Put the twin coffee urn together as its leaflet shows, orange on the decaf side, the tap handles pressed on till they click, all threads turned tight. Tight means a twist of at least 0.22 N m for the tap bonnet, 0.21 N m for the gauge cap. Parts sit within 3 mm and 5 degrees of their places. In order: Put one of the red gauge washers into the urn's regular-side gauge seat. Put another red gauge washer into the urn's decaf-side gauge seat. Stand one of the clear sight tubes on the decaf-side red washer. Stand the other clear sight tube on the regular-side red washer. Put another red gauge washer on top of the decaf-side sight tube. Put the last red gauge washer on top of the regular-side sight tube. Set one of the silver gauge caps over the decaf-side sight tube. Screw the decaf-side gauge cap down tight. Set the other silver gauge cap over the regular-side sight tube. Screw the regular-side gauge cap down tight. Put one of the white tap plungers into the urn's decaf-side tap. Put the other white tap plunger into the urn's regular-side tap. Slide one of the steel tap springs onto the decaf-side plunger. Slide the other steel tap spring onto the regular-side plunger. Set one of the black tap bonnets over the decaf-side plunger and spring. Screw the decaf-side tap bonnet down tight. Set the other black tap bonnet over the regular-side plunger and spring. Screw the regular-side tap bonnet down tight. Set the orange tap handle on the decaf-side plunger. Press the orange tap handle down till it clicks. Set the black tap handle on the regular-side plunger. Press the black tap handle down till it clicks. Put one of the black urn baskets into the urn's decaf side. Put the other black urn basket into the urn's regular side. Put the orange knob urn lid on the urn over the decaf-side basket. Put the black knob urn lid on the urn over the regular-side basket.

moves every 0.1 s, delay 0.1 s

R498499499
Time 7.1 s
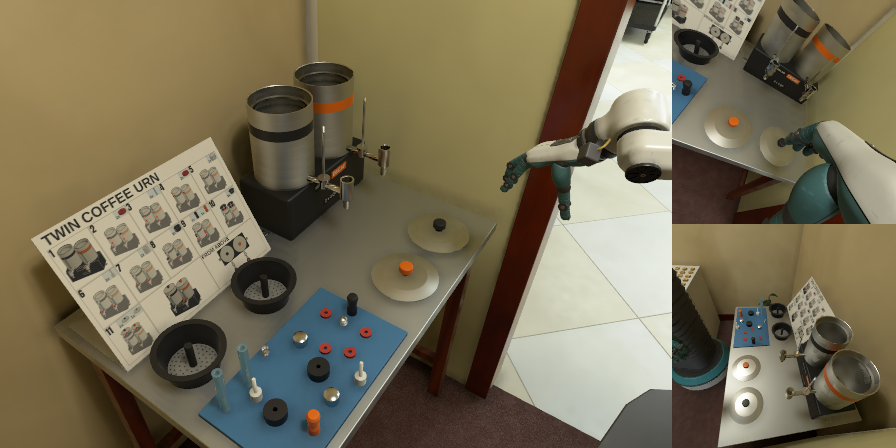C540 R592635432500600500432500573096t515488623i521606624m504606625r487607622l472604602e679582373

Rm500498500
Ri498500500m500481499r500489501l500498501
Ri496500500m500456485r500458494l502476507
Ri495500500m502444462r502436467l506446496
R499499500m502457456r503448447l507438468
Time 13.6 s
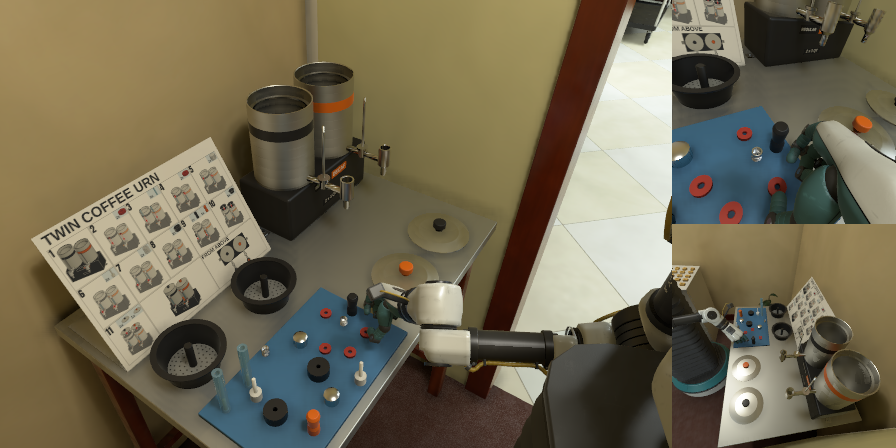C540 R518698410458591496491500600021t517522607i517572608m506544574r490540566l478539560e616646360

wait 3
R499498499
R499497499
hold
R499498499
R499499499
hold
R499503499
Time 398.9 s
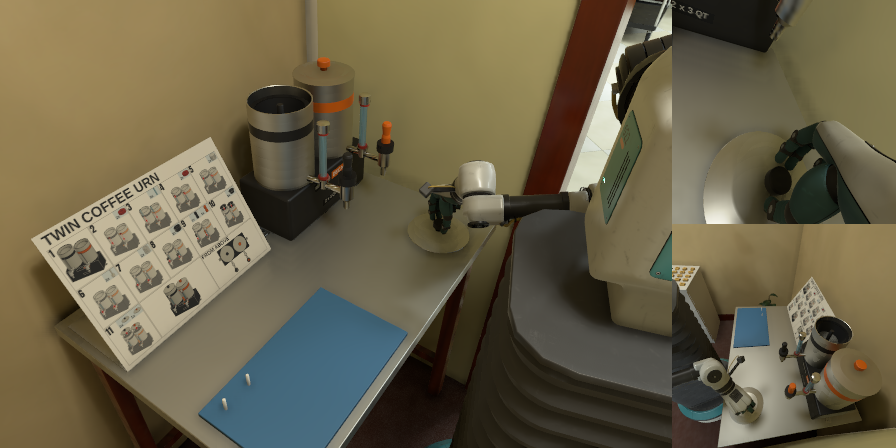C540 R567697490500600500482500598038t515520625i524573626m507573625r490540566l478539559e646636436

Rt500504500i500494500m500495500
Rt500505500i500494500m500495500
Rt500505500i500494500m500495500
Rt500500499i500499500m500497500
Rt501507498i499496498m500497498r500500499
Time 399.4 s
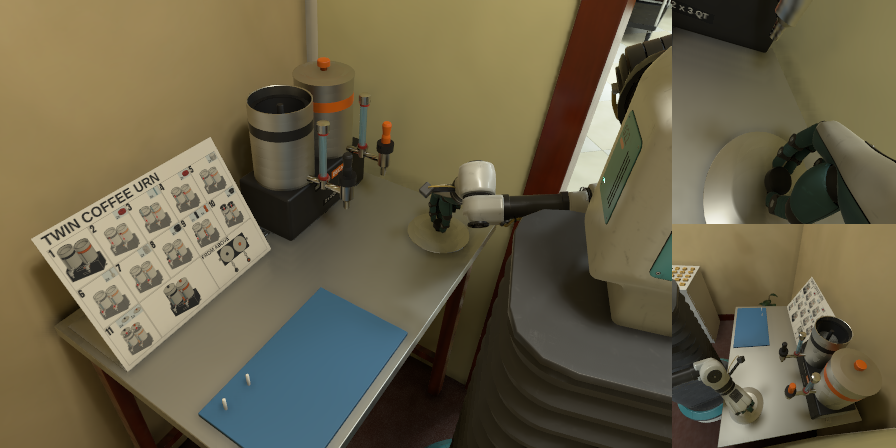C540 R567697490500600500482500598026t515524625i524565626m507566626r490540566l478539559e646636436

Rt501516496i498493498m499494497r500500497l501500497
Rt502524494i498489497m499491496
Rr500500497
Rt502522493i499488496m500490496r500500497l501500498
Rm500489496l501500498
Rr500500497l500500498
Rr500500497l500500498
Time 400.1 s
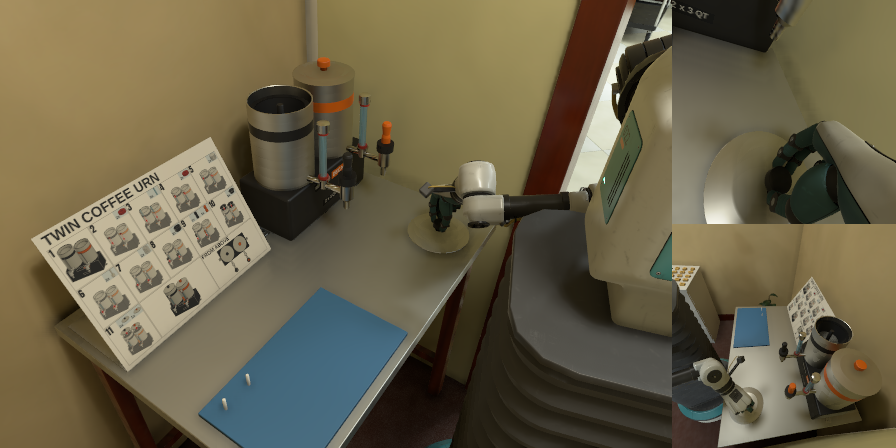C540 R567697490500600500482500598023t515527624i525565625m506565625r490540561l479539555e646636436

R498498499
R498492499m500490496r500501497l500501498
R497483498
R492468494500497500500
R486454489500495500500r500501499l500501499
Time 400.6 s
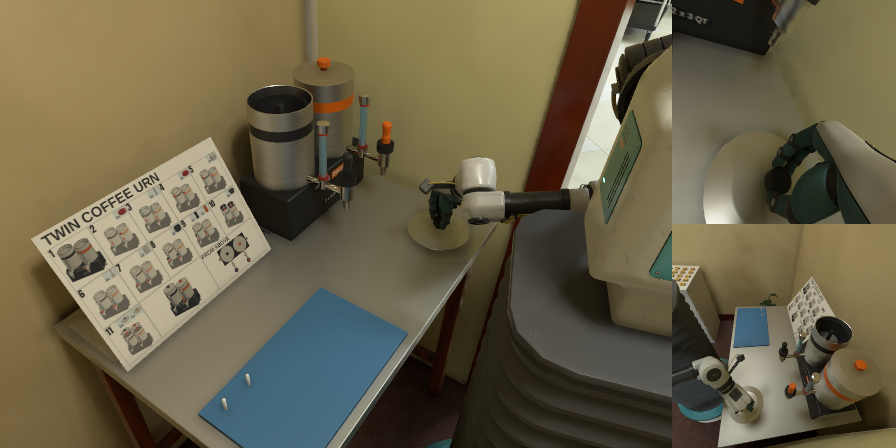C540 R566693490500600500482500598023t515527624i525564625m507565625r490540557l479540552e646635437

R480444484500493499500
R476439482500491499500
R472438481500490500500t503521493r499501499l500501499
R471438482500489500500
R467439485500488500500
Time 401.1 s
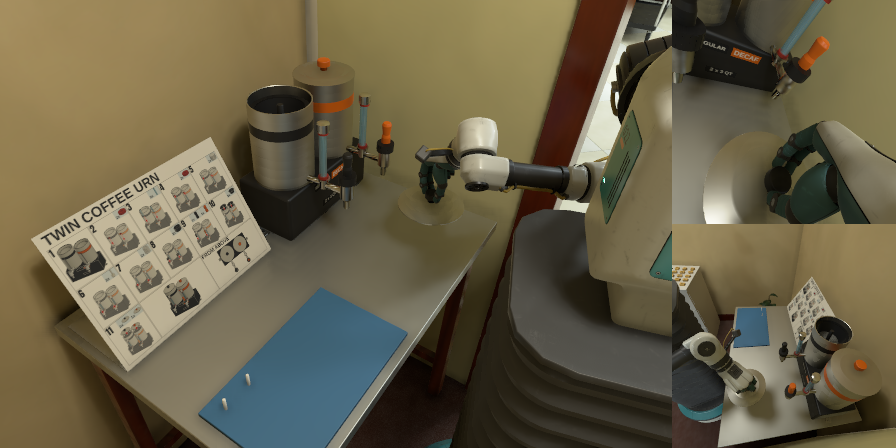C540 R556666482500600500469500595023t515527624i525564625m507565625r490542556l478542551e643634443

R464441489500488499500
R459443495500488499500
R456444501500488500500
R453448507500489500500
R452449511500491500500
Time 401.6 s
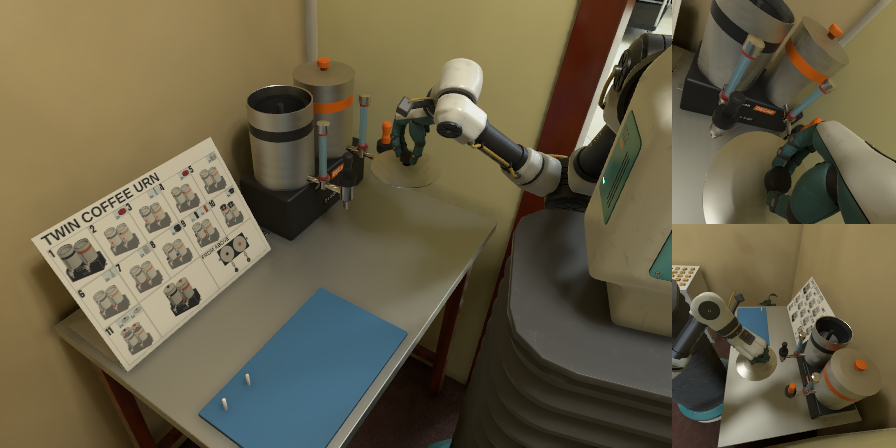C540 R538639480500600500450500587023t515527624i525564625m507565625r490542556l478542551e616640447

R450452514500493500500
R449453517500495500500
R449456520
R449457522501499501500
R449460524
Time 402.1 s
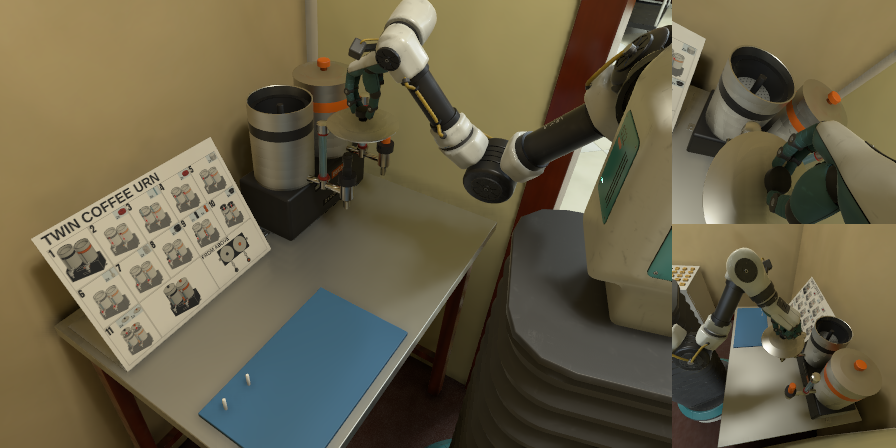C540 R514617488501600499442501582023t515527624i525564625m507565625r490542556l478542551e577631448

R448461525501500501500
R446465526
R445469527
R447479526
R451489524
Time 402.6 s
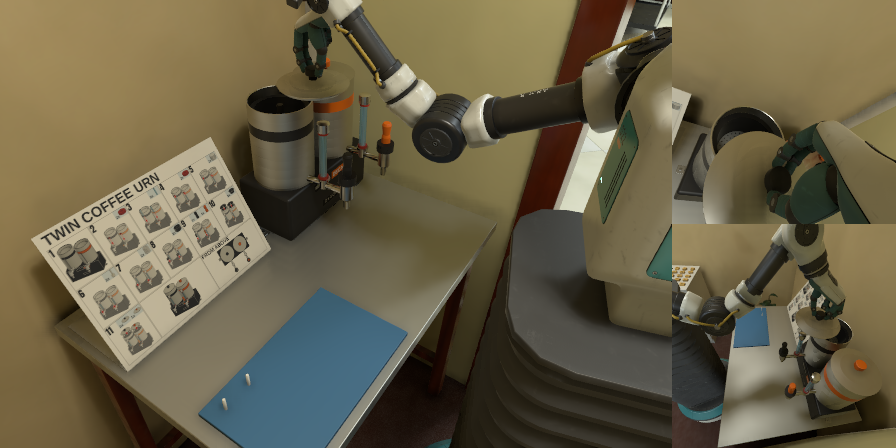C540 R487601501501600499442501581023t515527624i525564625m507565625r490542556l478542551e551608448

R458504521
R468519516
R479529511
R490529505
R497521502
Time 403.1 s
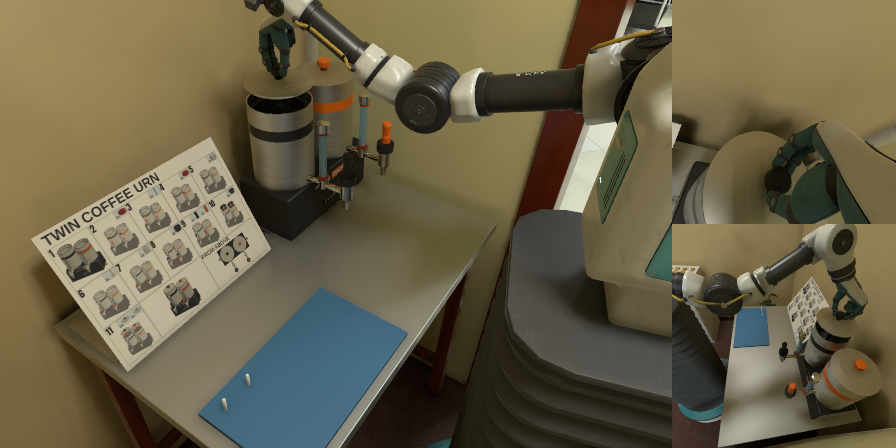C540 R470607510501600499442501581023t515527624i525564625m507565625r490542556l478542551e542593447

hold
hold
hold
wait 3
R502498498
R503497498t504521494i497488496r500501500
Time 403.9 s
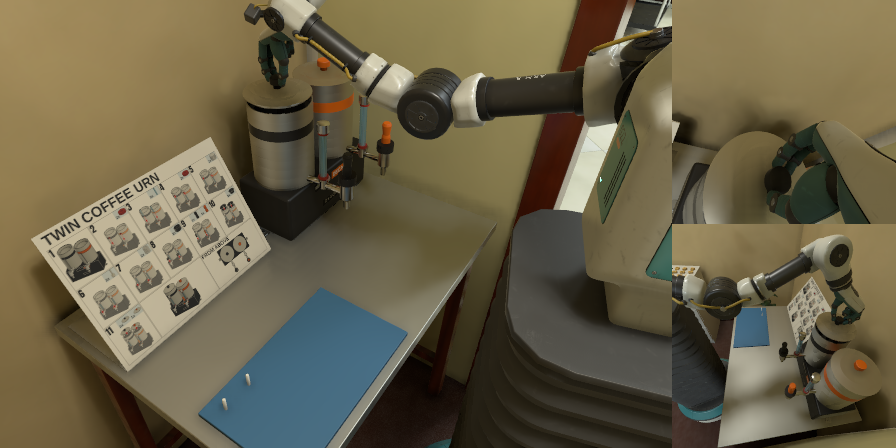C540 R470612510500600500442500582023t515527624i525564625m507565625r490542556l478542551e543596447

hold
hold
R501498498
hold
R501498498t501522493m499491497
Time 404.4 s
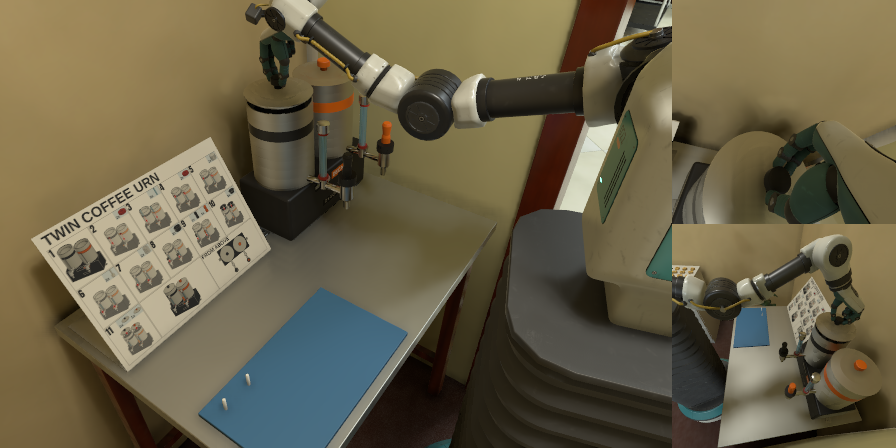C540 R470612510500600500442500582023t516526624i524564625m507564625r490543556l478542551e543596447

R502499498
R502500498
R502501499
R501502499
R501504499
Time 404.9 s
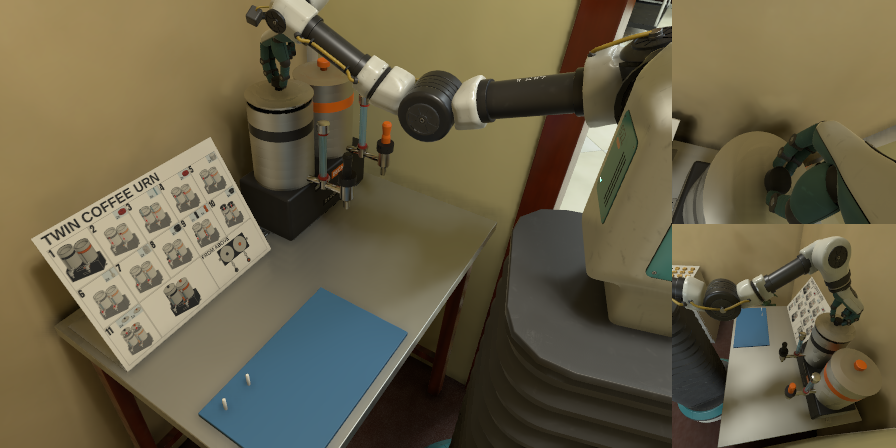C540 R471613510500600500442500582023t515526624i524564625m506564625r490543556l478542551e544597447

R501505498
R501505498
R501504498
R501502498
hold
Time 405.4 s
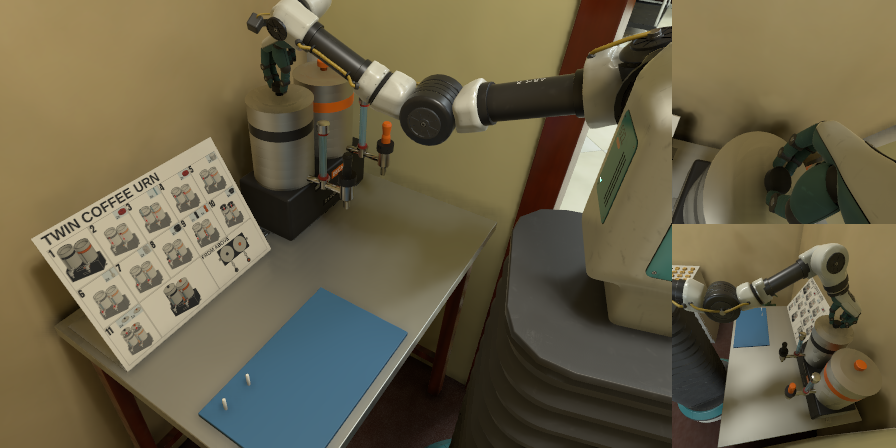C540 R471616510500600500442500582023t515526624i524564625m506564625r490543556l478542551e544599447

hold
Rt501512497i499493498m500495498
Rt500501500i500499500m500499500
Rt500498500i500502500m500502500
Rt500496500i500504500m500504500
R501500498t500492500i500510500m500510500r500499502l500499501
Rt500482500i500520500m500518500r500499504l501498503
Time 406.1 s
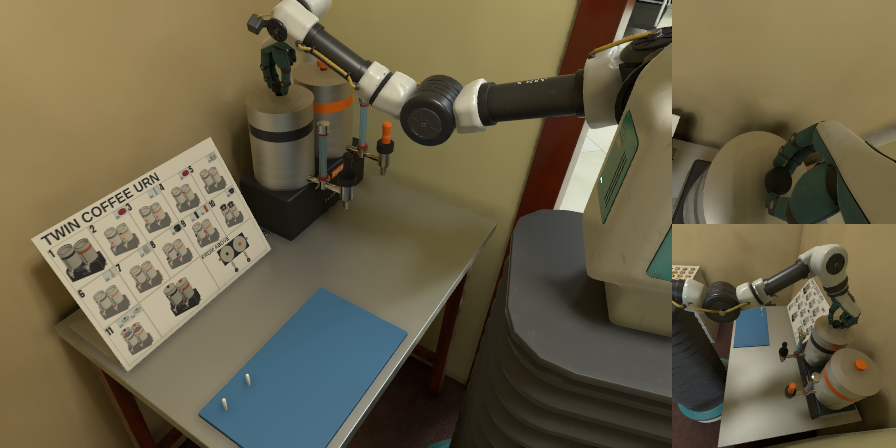C540 R471616510500600500442500582029t515523624i524568625m506567625r490543556l478542551e544599447

Rt500486500i500516500m500516500l501498506
Rt500492500i500509500r500499506l501499503
Rl500500502
Rr500499505l500500502
Rr500500502
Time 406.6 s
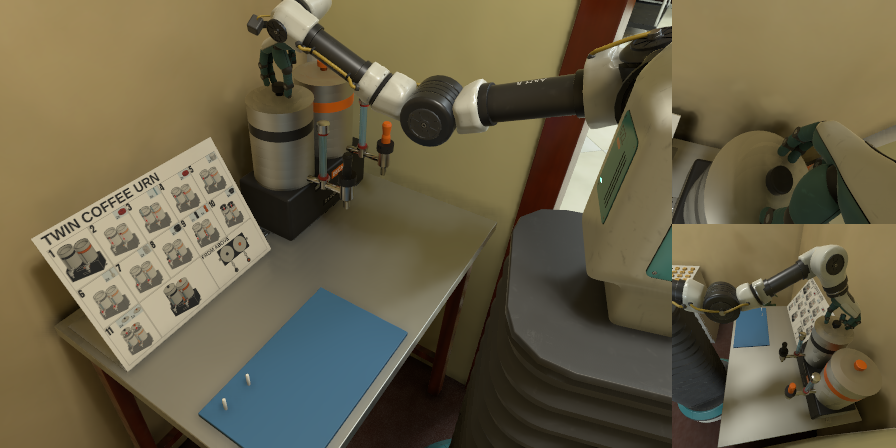C540 R471617510500600500442500582061t515509624i524585626m506585625r490541563l478540556e545599447

Rm500499500r500500502
Rl500500502
hold
R501494498
R501488498l501499501
R503480497
R508474493
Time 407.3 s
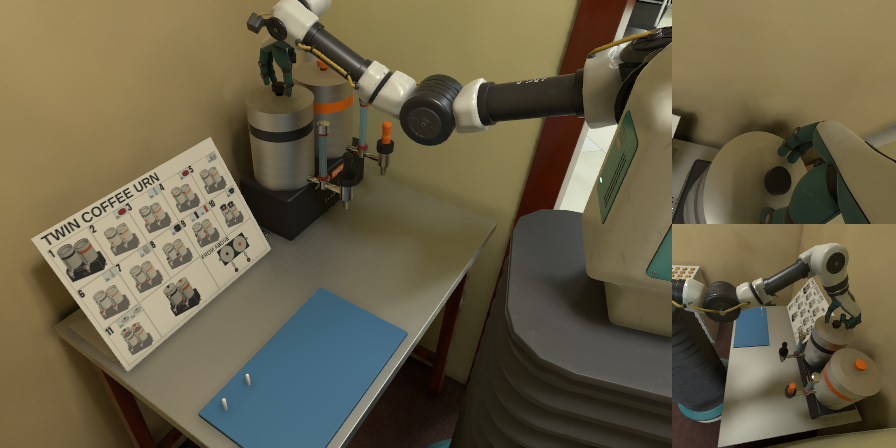C540 R471615510500600500442500582060t515509624i524585626m506584625r490540566l478540559e544598447

R518474486
R531480478
R540488472
R543491470
R538493472
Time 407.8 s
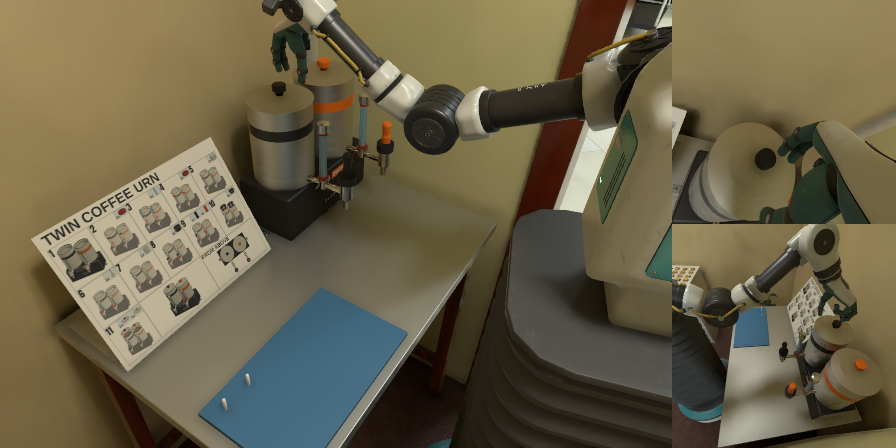C540 R481606503500600501442499582060t515509624i524585626m506584625r490540566l479539560e548605446

R529495479
R518497485
R509498492
hold
hold
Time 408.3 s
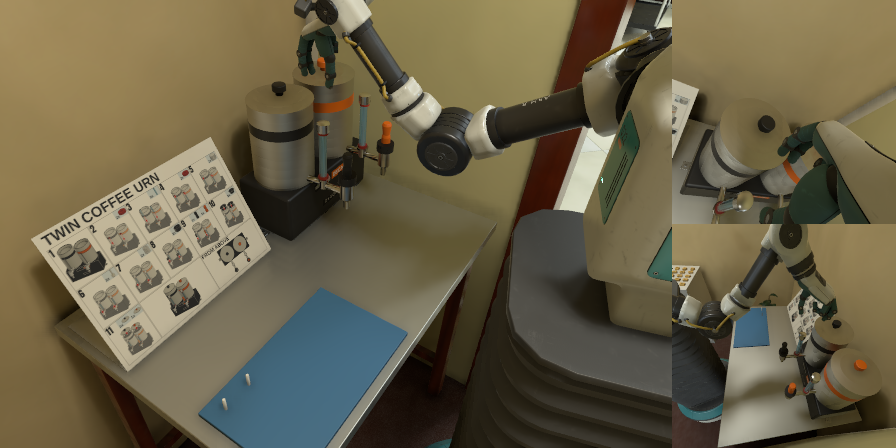C540 R493604495500600500442499582060t515509624i524584626m506584625r490540566l479539560e553613445

hold
hold
hold
hold
hold
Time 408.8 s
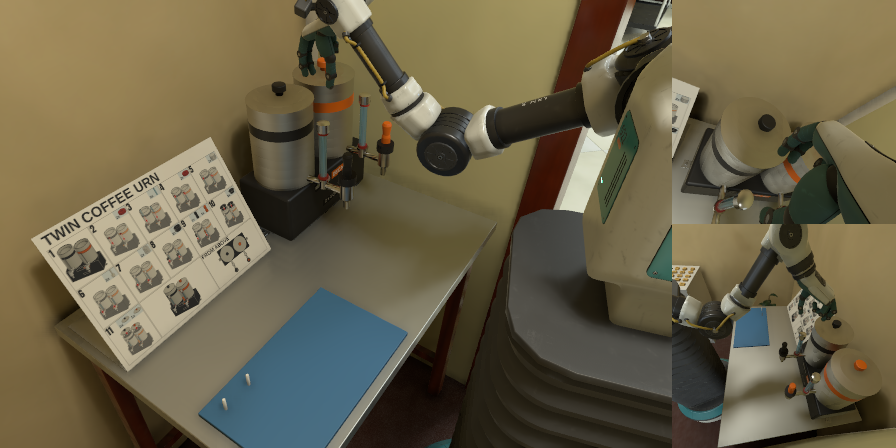C540 R493604495500600500442500582060t515509624i524584626m506584625r490540566l479539560e553613445

hold
hold
hold
hold
hold
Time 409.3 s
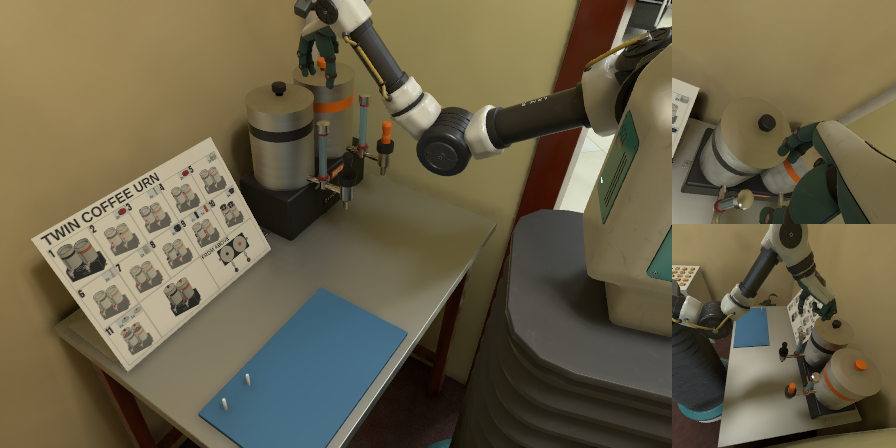C540 R493604495500600500442500582060t515509624i524584626m506584625r490540566l479539560e553613445

done
